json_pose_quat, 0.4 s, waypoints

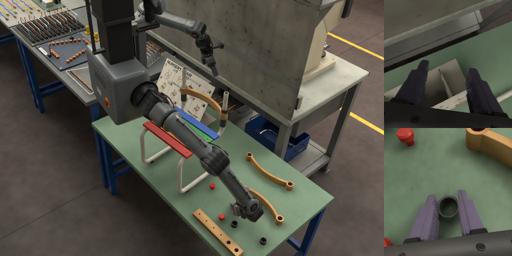R 335 -511 22, 16 73 -67, 98 -21 0, 30. L 640 155 324, 33 -16 -93, -41 -91 1, 55. Base. Camera -540 -1407 1593, 42 63 -66, 85 -53 3
{"right": {"position": [0.335, -0.511, 0.022], "rotation": [0.255, -0.710, -0.574, -0.319], "gripper": 0.030}, "left": {"position": [0.640, 0.155, 0.324], "rotation": [0.046, 0.961, -0.203, 0.183], "gripper": 0.055}, "base": [0.000, 0.000, 0.000]}

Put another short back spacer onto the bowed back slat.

{"right": {"position": [0.335, -0.511, 0.035], "gripper": 0.000}}
